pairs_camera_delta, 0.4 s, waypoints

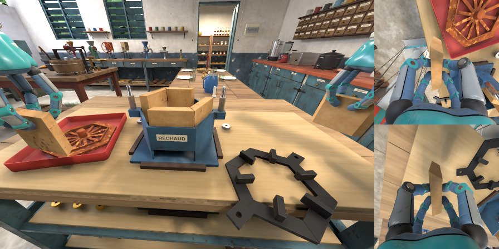R 379 -50 295, 0 85 52, -94 -17 29, 25, tips 0 -20 120, 18 0 121, 0 19 121, -19 0 121. L -269 -9 217, 0 86 52, -54 -44 72, 25, tips 0 19 121, 19 0 121, 0 -19 121, -19 0 121. Base. Head 6 32. Camera 271, 0 -85 -52

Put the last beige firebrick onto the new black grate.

R: position x=-104 y=-61 z=-9 rotation rx=-0.1 ry=-0.1 rz=-0.1 grip=-15 thumb thumb_x=+0 thumb_y=+16 thumb_z=-9 index index_x=-26 index_y=+0 index_z=-17 middle middle_x=+0 middle_y=-25 middle_z=-16 ring ring_x=+27 ring_y=+0 ring_z=-18 | L: position x=+82 y=-90 z=-3 rotation rx=+0.0 ry=+22.0 rz=+13.6 grip=-15 thumb thumb_x=+0 thumb_y=-17 thumb_z=-10 index index_x=-27 index_y=+0 index_z=-18 middle middle_x=+0 middle_y=+27 middle_z=-18 ring ring_x=+27 ring_y=+0 ring_z=-18
